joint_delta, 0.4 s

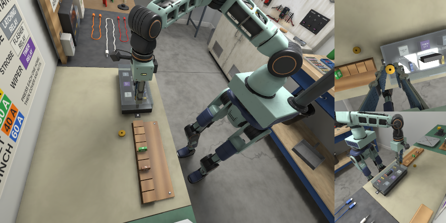R joints 55 69 77 89 -68 79 -142, 566 -116 979, -1 0 -100, -15 -99 1, 23. Torso joints 420. Base. Camera 722 289 1445, -40 -50 -77, -90 38 21

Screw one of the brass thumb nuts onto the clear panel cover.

R497507491499495492500477 B500500500
